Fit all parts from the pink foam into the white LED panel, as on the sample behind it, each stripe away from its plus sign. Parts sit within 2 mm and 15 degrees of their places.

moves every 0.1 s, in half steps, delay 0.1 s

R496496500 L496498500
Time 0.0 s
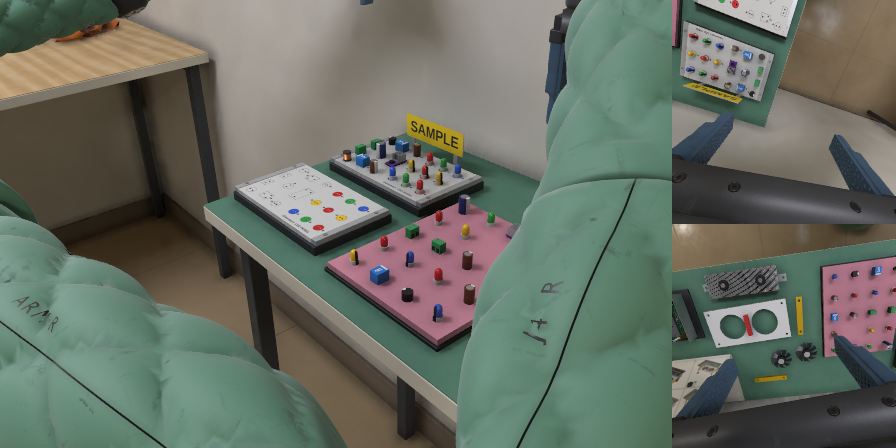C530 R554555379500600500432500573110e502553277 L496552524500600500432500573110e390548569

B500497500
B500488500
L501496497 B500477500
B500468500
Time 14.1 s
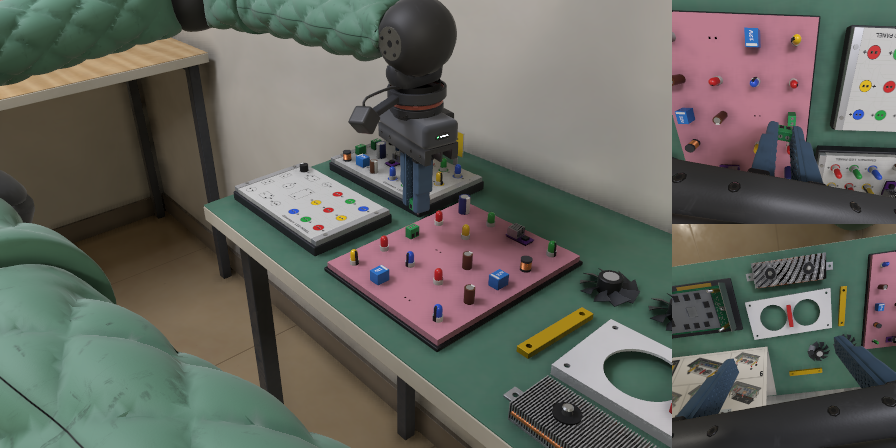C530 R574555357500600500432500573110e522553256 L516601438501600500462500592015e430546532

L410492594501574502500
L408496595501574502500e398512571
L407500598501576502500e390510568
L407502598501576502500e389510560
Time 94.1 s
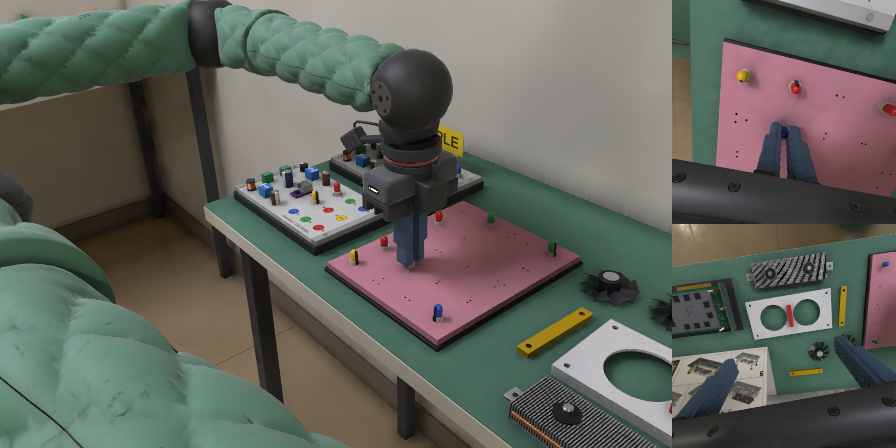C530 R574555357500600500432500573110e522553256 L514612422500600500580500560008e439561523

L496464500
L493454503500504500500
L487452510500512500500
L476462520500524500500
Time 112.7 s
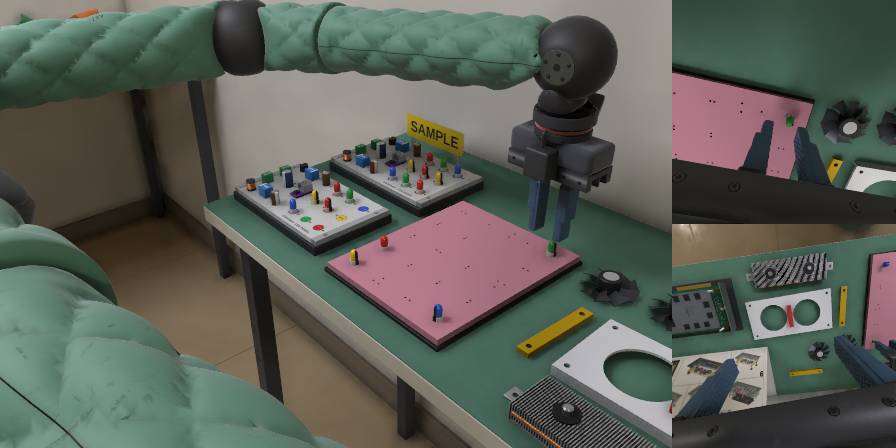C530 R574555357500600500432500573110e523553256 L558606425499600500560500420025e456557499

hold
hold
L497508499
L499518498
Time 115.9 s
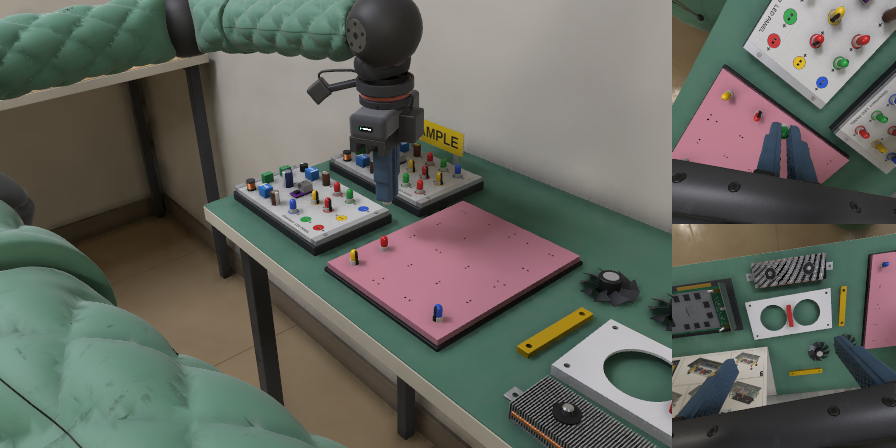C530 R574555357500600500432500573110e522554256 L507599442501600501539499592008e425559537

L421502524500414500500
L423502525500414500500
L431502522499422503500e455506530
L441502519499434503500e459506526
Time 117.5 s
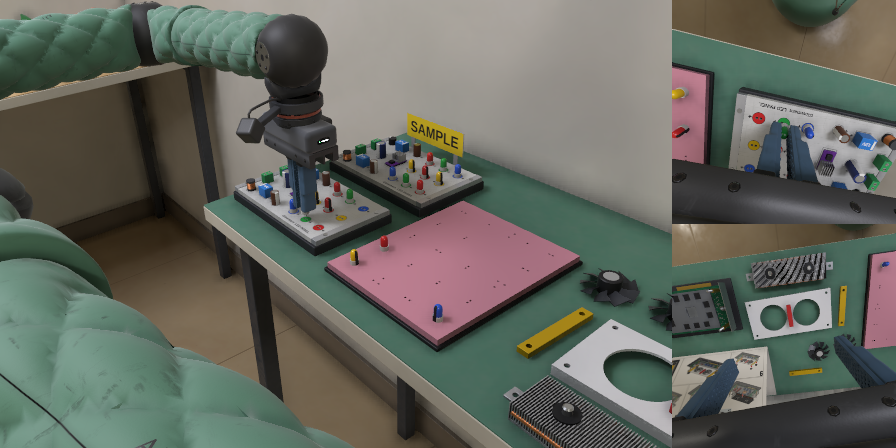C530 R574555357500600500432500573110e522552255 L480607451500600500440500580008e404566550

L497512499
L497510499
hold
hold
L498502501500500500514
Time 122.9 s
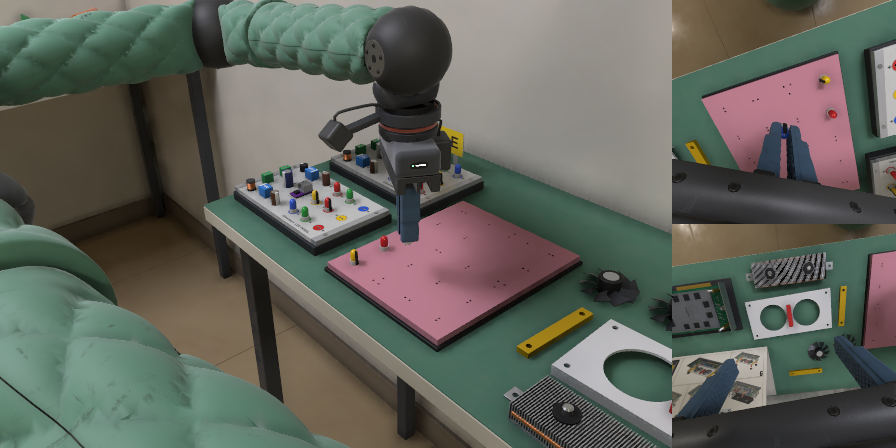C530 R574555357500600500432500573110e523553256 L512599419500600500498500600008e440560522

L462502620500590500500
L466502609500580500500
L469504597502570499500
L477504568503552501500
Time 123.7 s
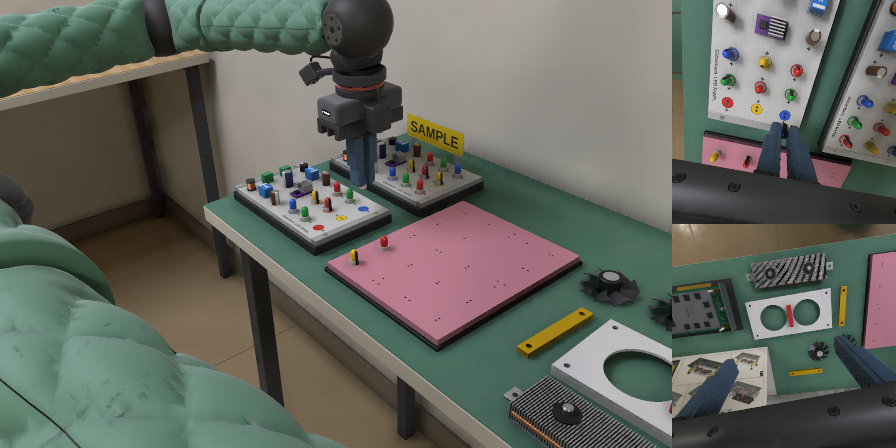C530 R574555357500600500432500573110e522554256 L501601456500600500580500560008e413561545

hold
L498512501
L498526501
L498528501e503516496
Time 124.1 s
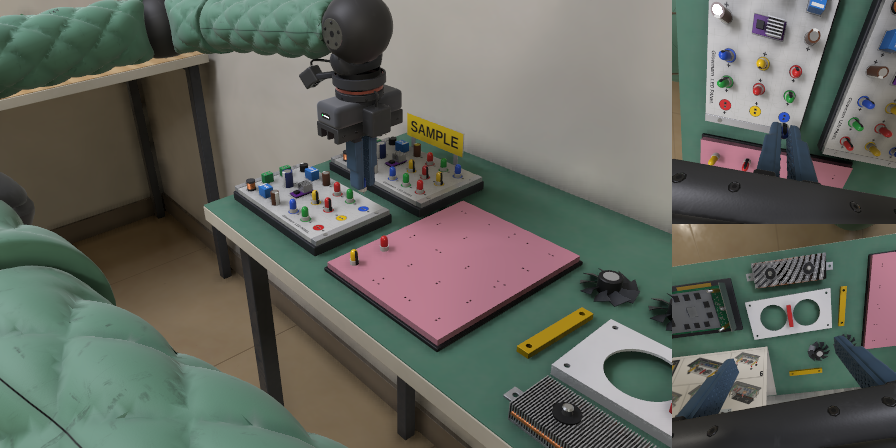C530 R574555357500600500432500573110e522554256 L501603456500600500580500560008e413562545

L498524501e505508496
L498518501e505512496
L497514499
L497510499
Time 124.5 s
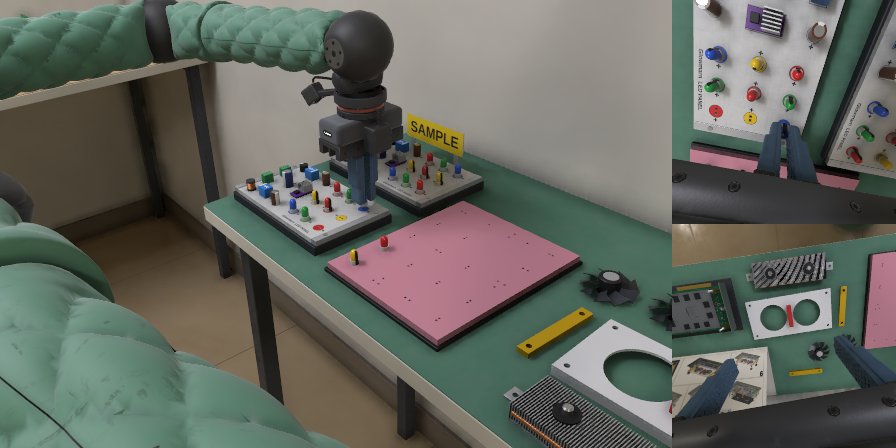C530 R574555357500600500432500573110e522553256 L501608456500600500580500560008e412564546

L498510501
L498504501
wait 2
L498502501500500500514
L498500501500500500509
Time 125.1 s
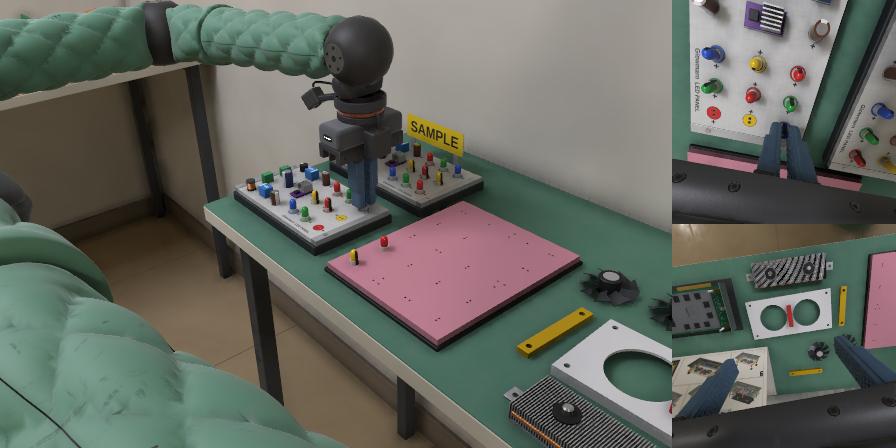C530 R574555357500600500432500573110e522553256 L501610456500600500580500560008e412565545

L498498501
L497490499
L496476500
L497464499
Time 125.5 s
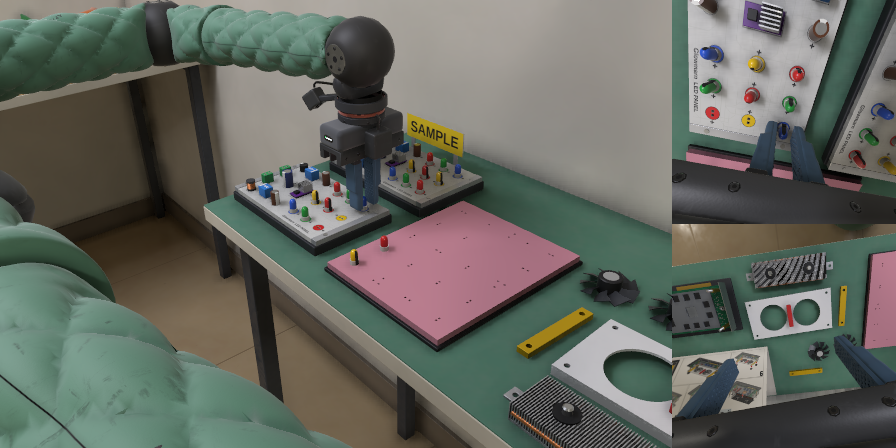C530 R574555357500600500432500573110e522553256 L501610456500600500580500560017e412565545

L497468493
L495478485500500500508
L493486468
L492488451
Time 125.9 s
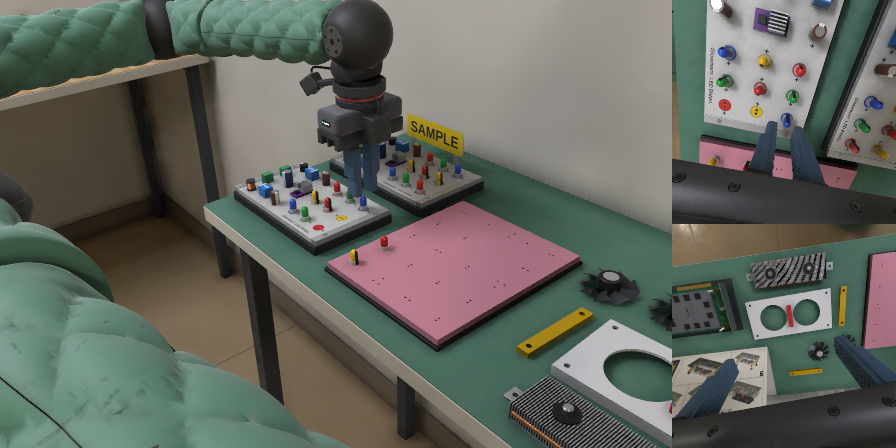C530 R574555357500600500432500573110e522553256 L501604455500600500580500560023e414562545

L488492424
L485496408
L485504403
L486510416e553506453
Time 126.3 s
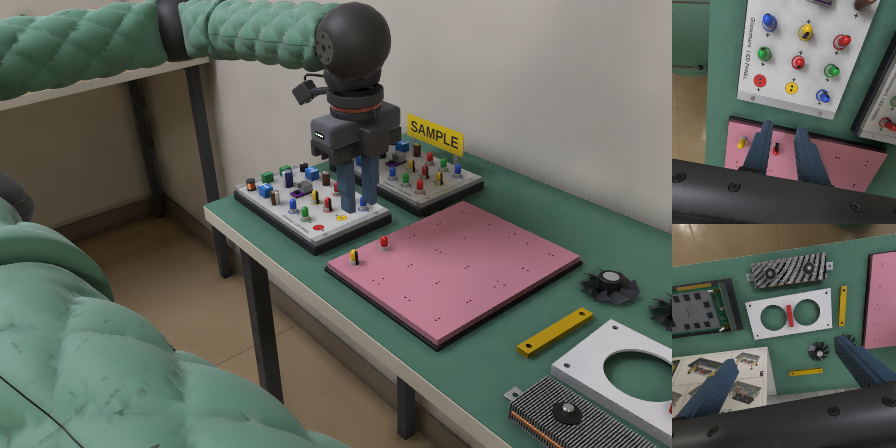C530 R574555357500600500432500573110e522553255 L499603439500600500580500560025e423562538

L490512436
L492508460
L493504481
hold
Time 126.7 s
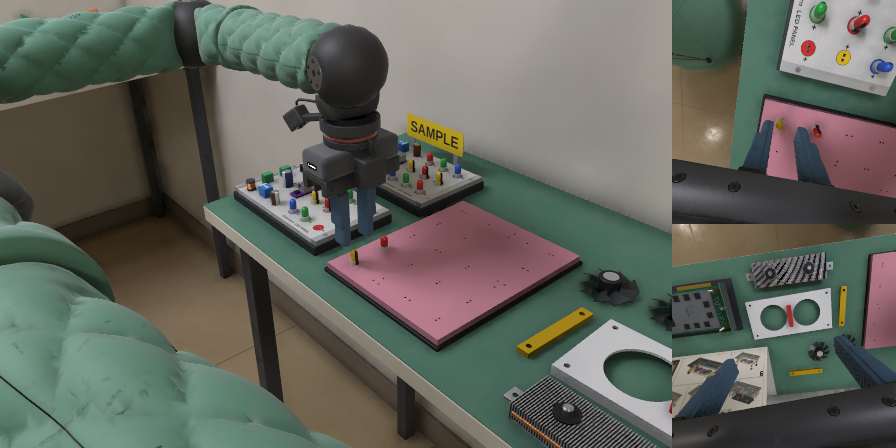C530 R574555357500600500432500573110e522553256 L497606424500600500580500560025e431563531

hold
hold
L498508501
L498520501
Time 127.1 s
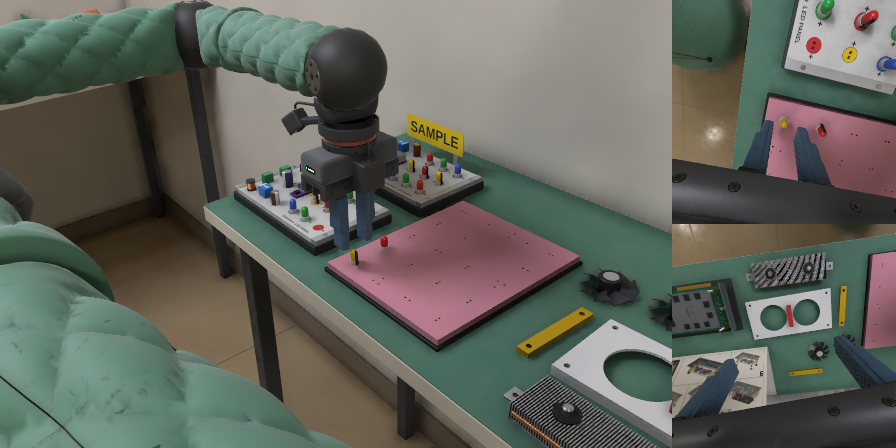C530 R574555357500600500432500573110e522553256 L497606424500600500580500560025e431563531

L498522501
L497518499
L497510499
L497504499502500499475
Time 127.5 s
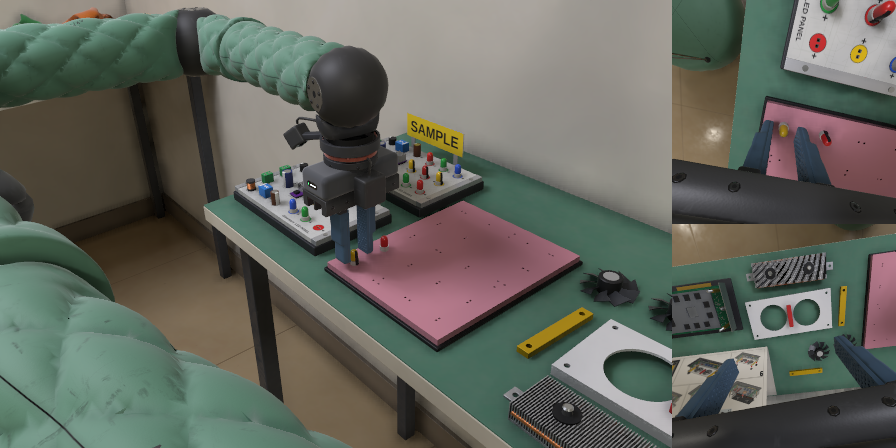C530 R574555357500600500432500573110e522553256 L497611424500600500580500560025e430566531

hold
L498498501
L498498501
L497494499
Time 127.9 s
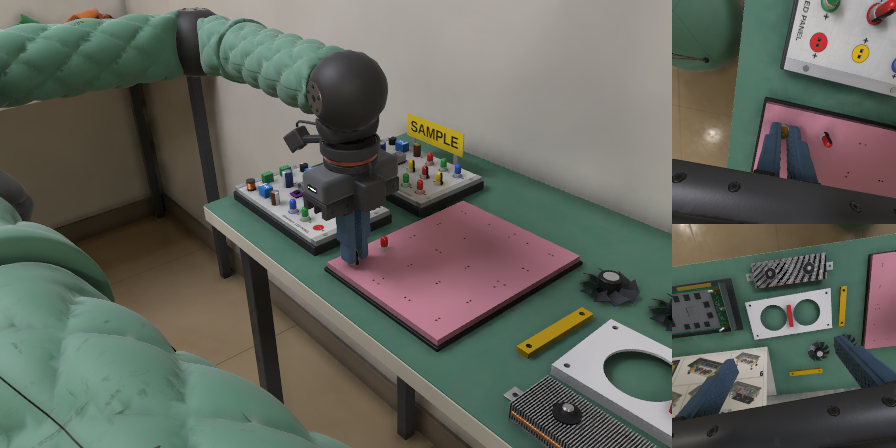C530 R574555357500600500432500573110e522553256 L497612424500600501580500560008e431566531

L497482499
L498466501
L496454506
L494452512
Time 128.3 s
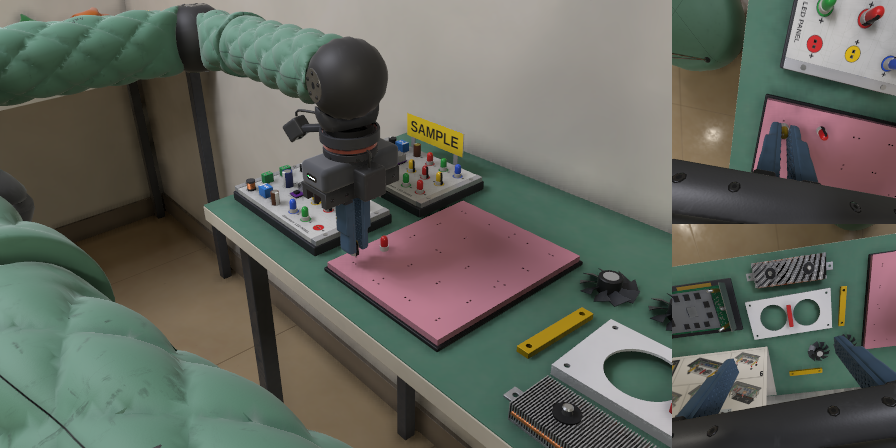C530 R574555357500600500432500573110e522553256 L497607424500600501580499560008e431565531

L492462526
L491476542
L489486561
L487492575
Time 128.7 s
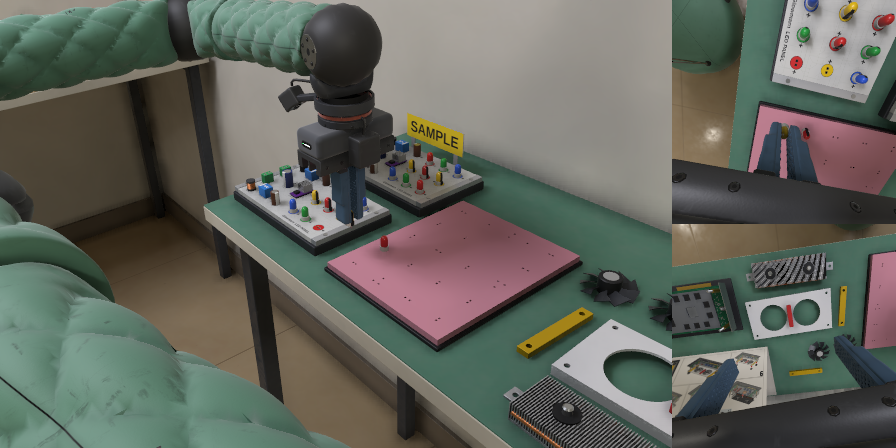C530 R574555357500600500432500573110e522553256 L496600432500600501580500560008e427561534

L485498576
L486502569
L489502552
L493500532
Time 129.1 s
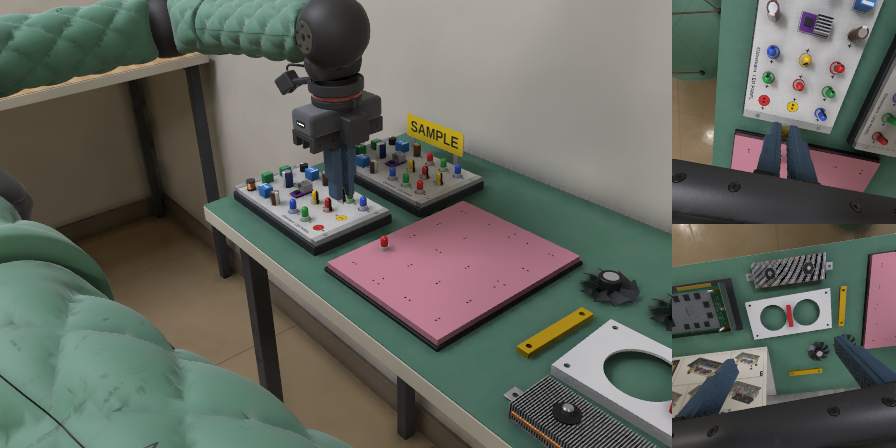C530 R574555357500600500432500573110e522553255 L493600447500600500580500560008e416561543

L495498513
L497498504
hold
hold
L496512502e500510500
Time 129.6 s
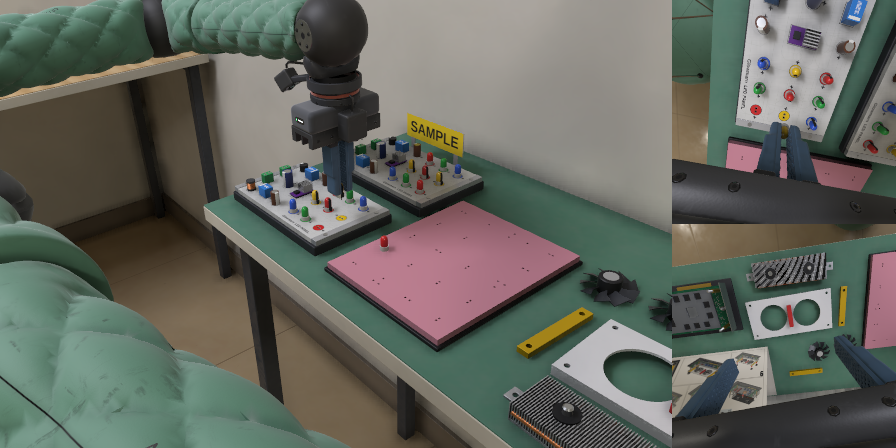C530 R574555357500600500432500573110e522553255 L493601450500600501580500560008e413561546

L496528502e498516501
L498530501
L499524498
L497518499
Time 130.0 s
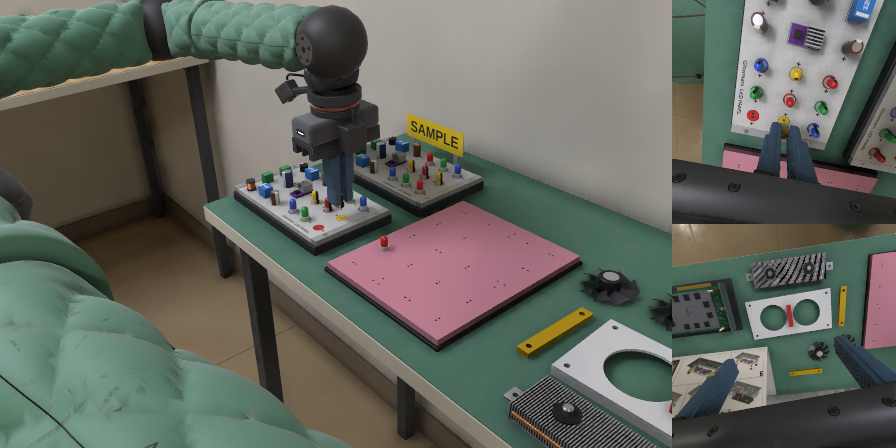C530 R574555357500600500432500573110e522553255 L493606451500600501580500560008e412563546

L497512499
L497510499
L498510501
hold
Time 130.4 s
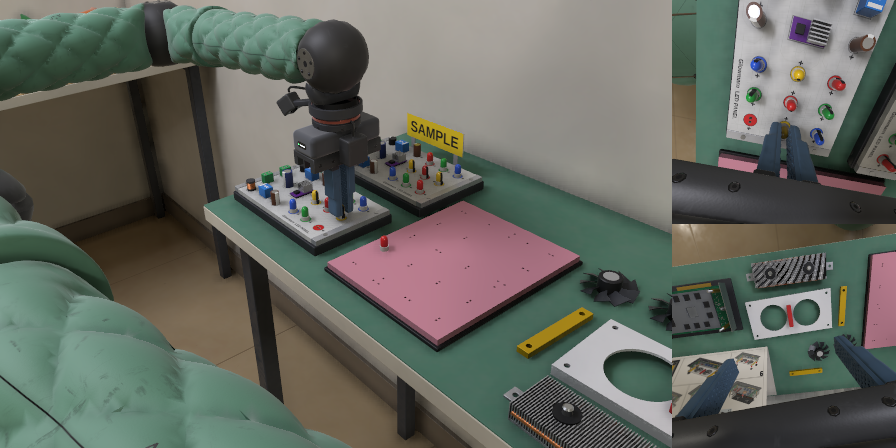C530 R574555357500600500432500573110e522553255 L493610450500600501580500560008e412566546

L498504501
hold
hold
L498502501499500498514
L498502501499500498509
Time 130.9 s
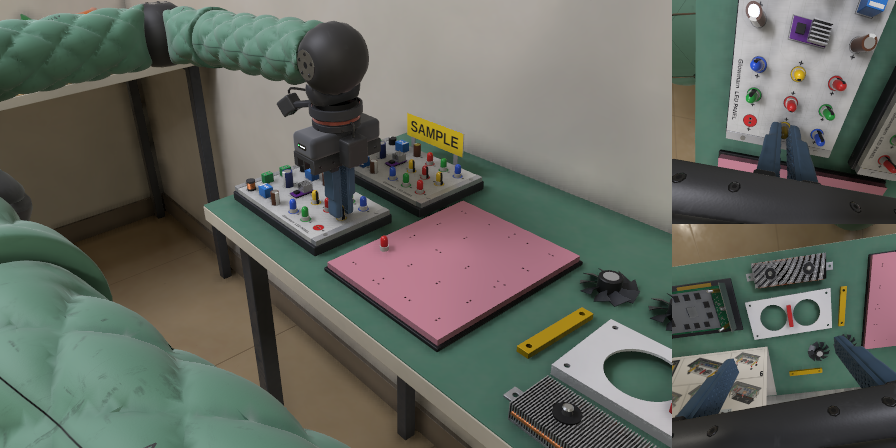C530 R574555357500600500432500573110e522553256 L493610450500600501580500560008e412566546

L498500501
L497490499500500500500
L496474500
L497464499
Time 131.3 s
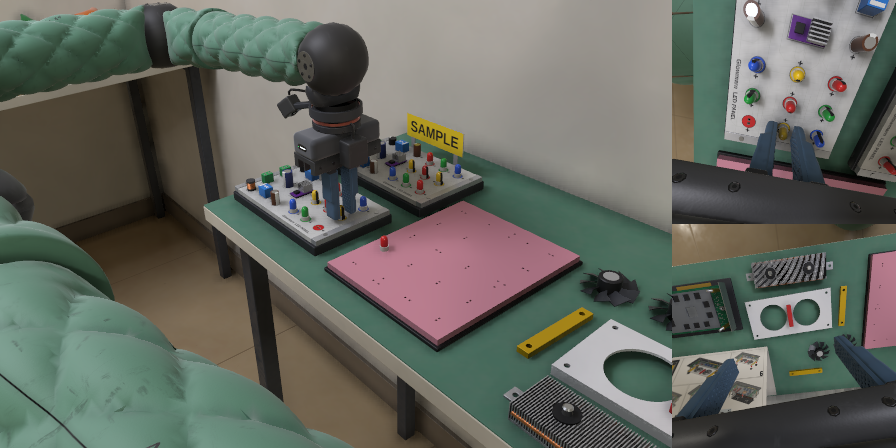C530 R574555357500600500432500573110e522553255 L493610450500600500580500560017e411566546

L502468495
L508478485500500500508
L519486471
L530492457
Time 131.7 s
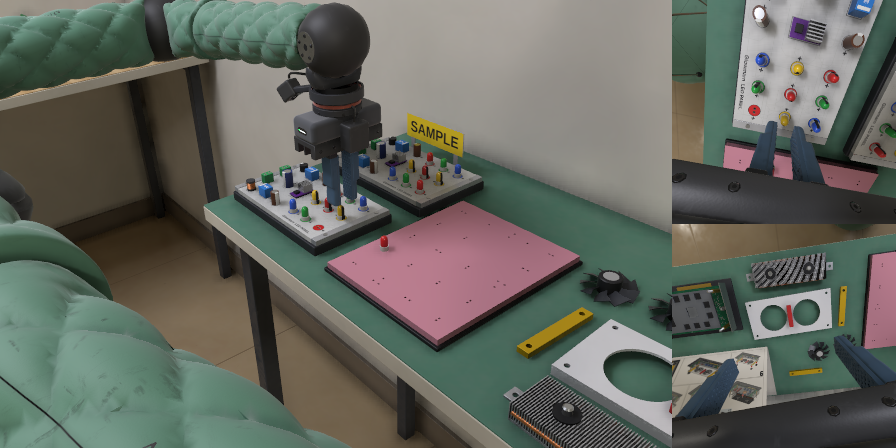C530 R574555357500600500432500573110e522553255 L494604449500600500580500560017e414563545

L542500440
L547506431e570502442
L538508444e556500451
L523508465
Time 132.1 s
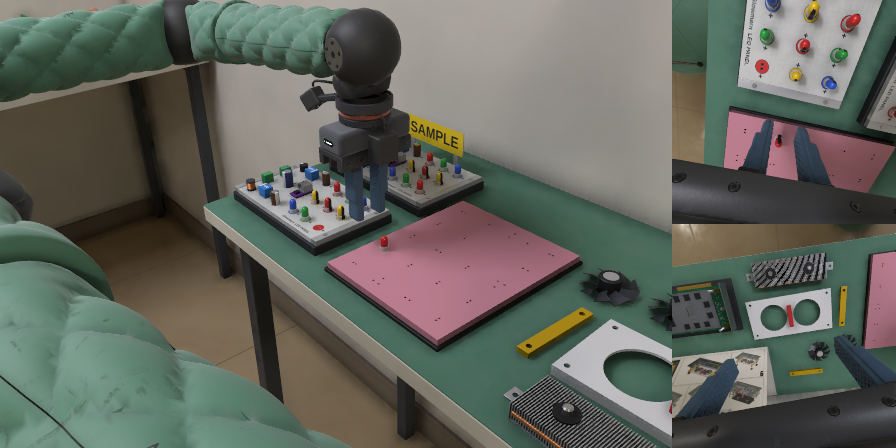C530 R574555357500600500432500573110e522553255 L503604436500600500580500560025e426562535

L510504484
hold
hold
hold
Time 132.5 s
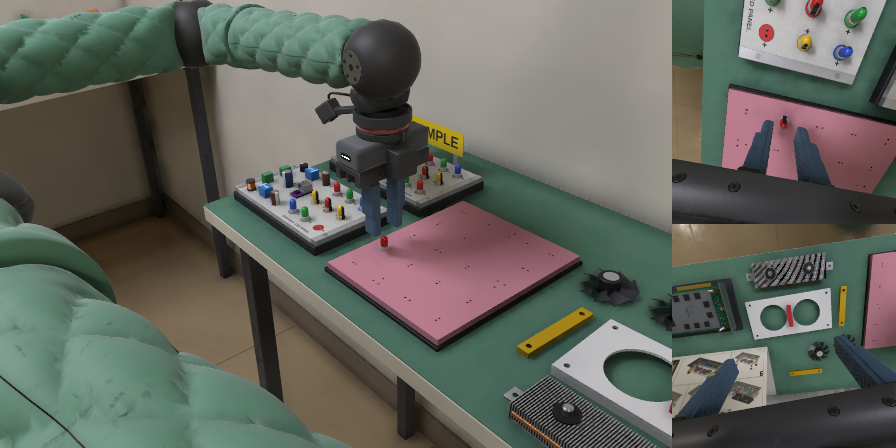C530 R574555357500600500432500573110e522553256 L507606432500600500580500560025e430563531

L497508499
L497520499
L498524501
L498518501
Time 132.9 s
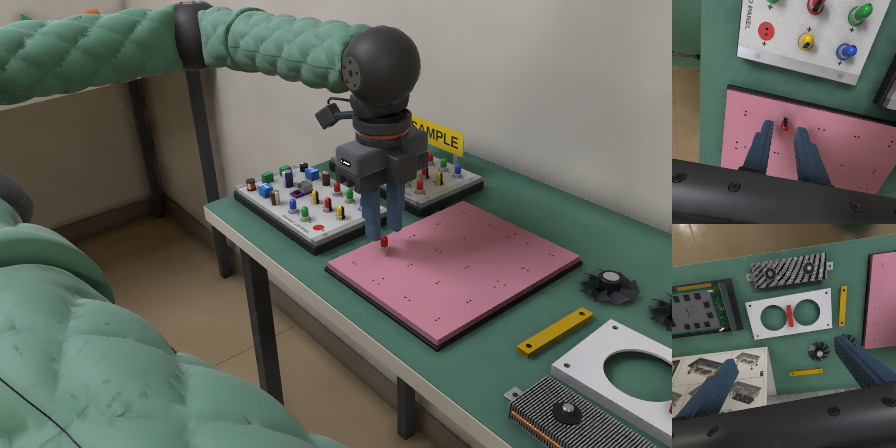C530 R574555357500600500432500573110e522553256 L507608432500600500580500560025e430564531

L497512499
L497506499500500500475
hold
hold
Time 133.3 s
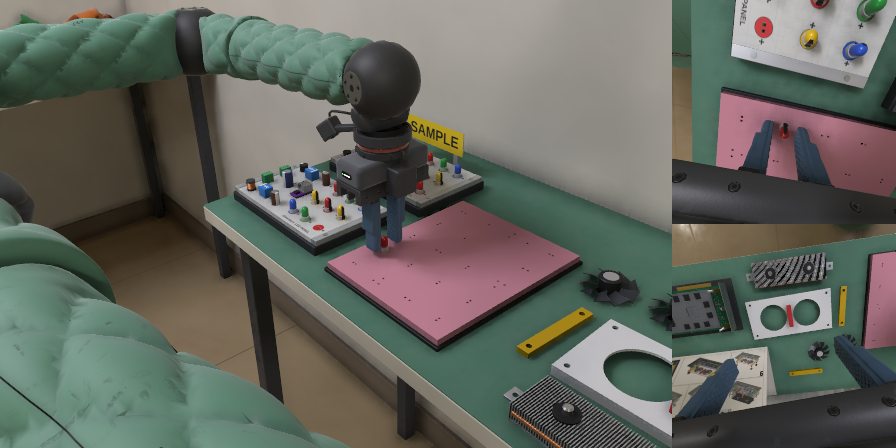C530 R574555357500600500432500573110e522553256 L507612432500600500580500560022e430566531

hold
L498494501
L498480501
L496464500
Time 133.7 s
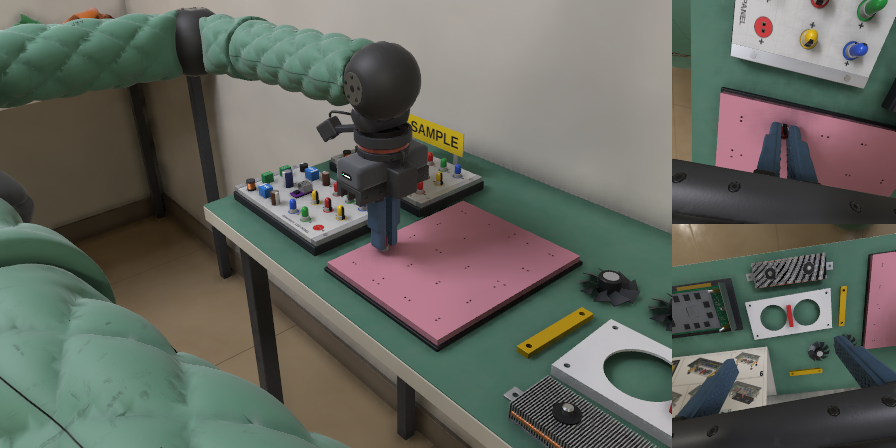C530 R574555357500600500432500573110e522553256 L507612432500600500580500560008e430566531

L492454502
L487454506
L476462514
L463474520
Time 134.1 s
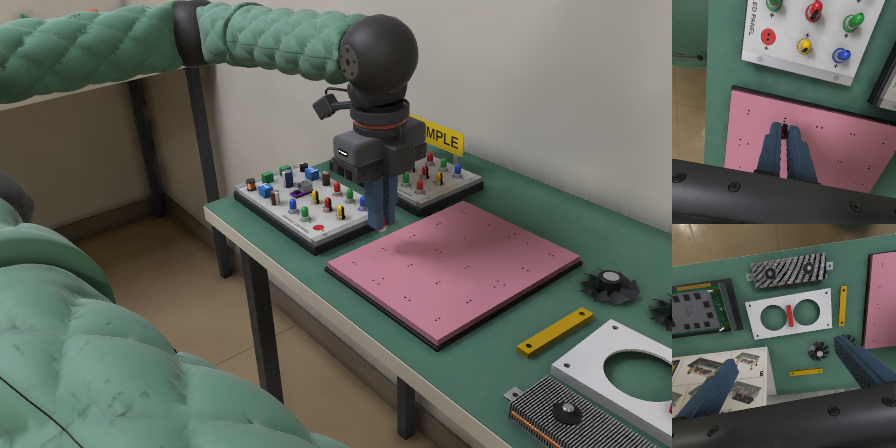C530 R574555357500600500432500573110e522553256 L506603432500600500580500560008e430562532

L447488528
L435494535
L431498537
L439500534e453504536
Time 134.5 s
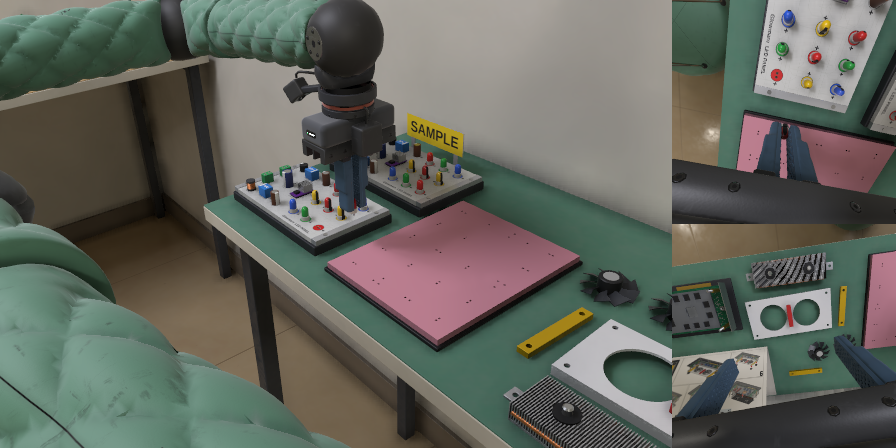C530 R574555357500600500432500573110e522553256 L495600438500600500580500560008e421561539

L454502524
L472500516
L486500507
hold
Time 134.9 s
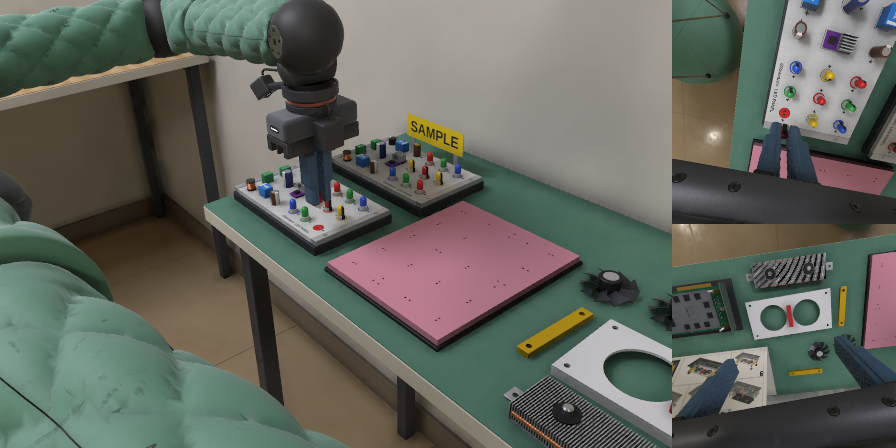C530 R574555357500600500432500573110e522553255 L485601444500600500580500560008e413562545

hold
hold
L498512501
L498526501
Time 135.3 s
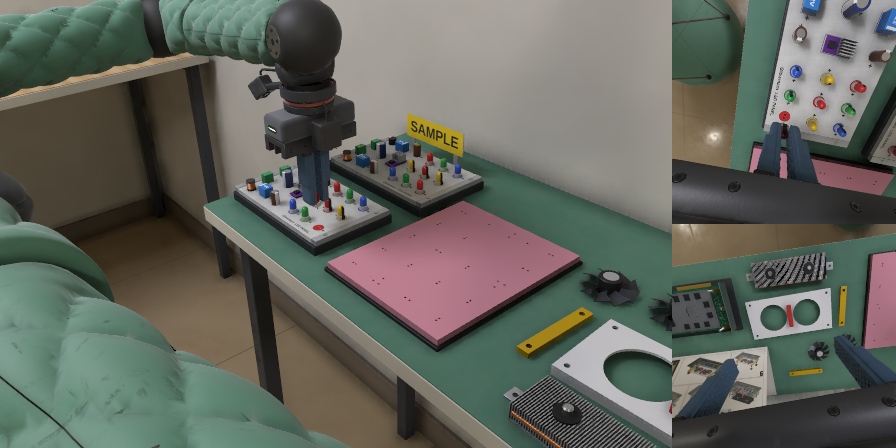C530 R574555357500600500432500573110e522553256 L485601444500600500580500560008e412562546

L498530501
L496524502499502498500
L496518502
L497512499
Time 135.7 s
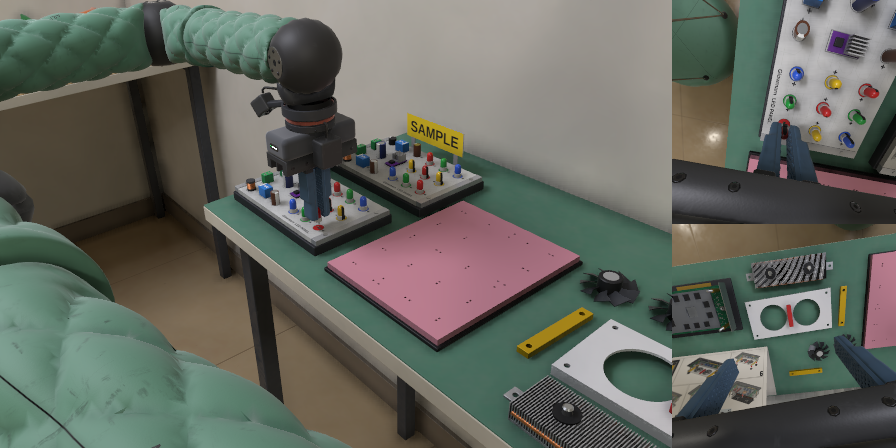C530 R574555357500600500432500573110e522553256 L485608445500600500580500560008e411565546

L497510499
L497510499
L498506501
hold
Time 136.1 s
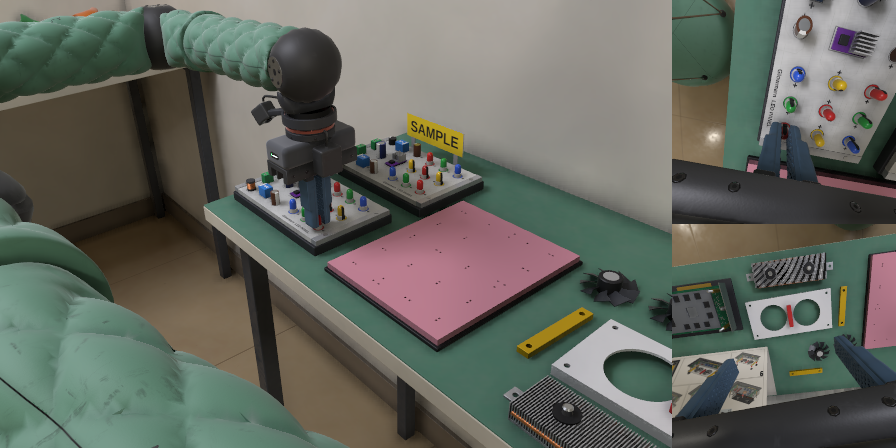C530 R574555357500600500432500573110e522553256 L485610444501600500580500559008e411567546

hold
L498500501500500500514
L498500501500500500509
L498498501
L497494499
L496476500
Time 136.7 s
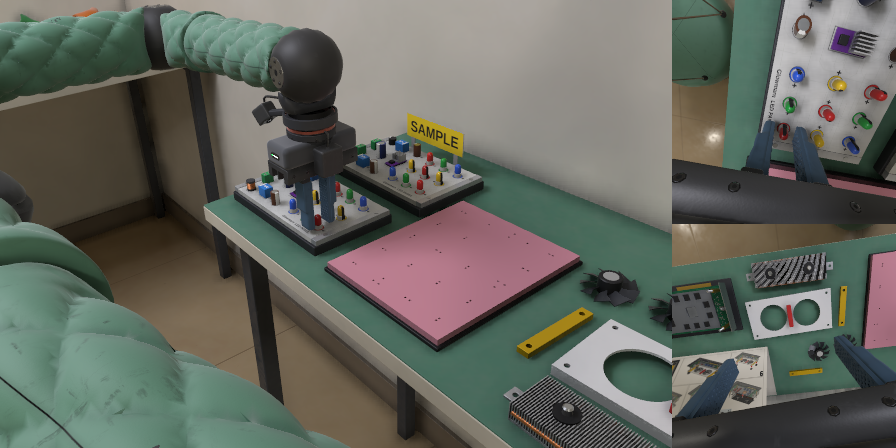C530 R574555357500600500432500573110e522553256 L485610444500600500580500559017e411567546

L496464500
L495466504
L493470514500500500540
L490458529500500500540
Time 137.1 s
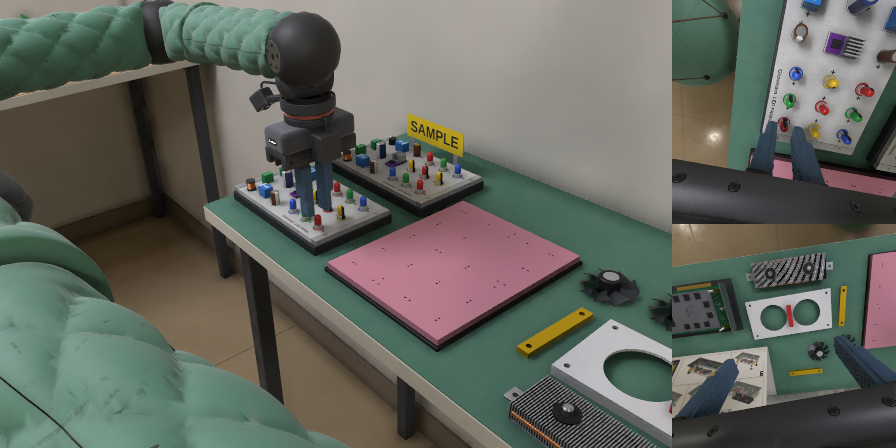C530 R574555357500600500432500573110e522553256 L485604445500600500580500559017e411564546

L484438545500500500540
L476408567500500500526
Re506508508 L471388578e443438534
L470384581
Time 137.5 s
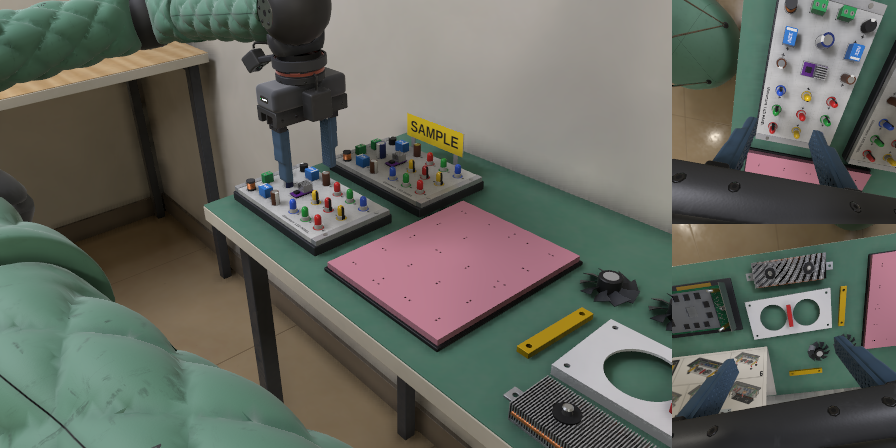C530 R574555357500600500432500573110e522553256 L482591455500600500580500559060e403557552

L474394575
L481420558e455442517
L490450534e469436508
L494474516e486462502
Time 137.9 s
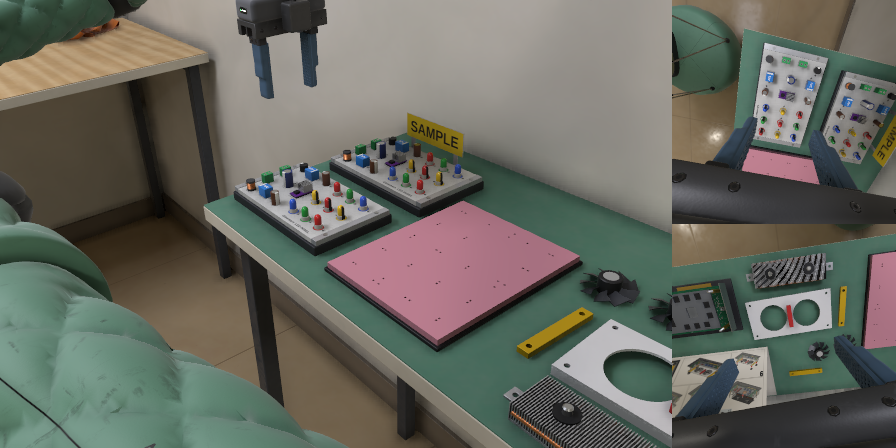C530 R574555357500600500432500574110e522553255 L477569471500600499581500559060e390543558

hold
hold
hold
hold
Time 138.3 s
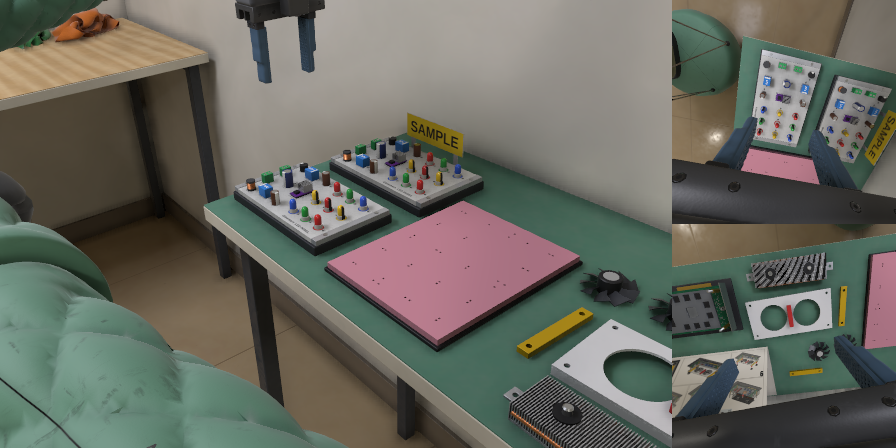C530 R574555357500600500432500573110e522553256 L476566473500600500580500559060e387538558

hold
hold
hold
hold
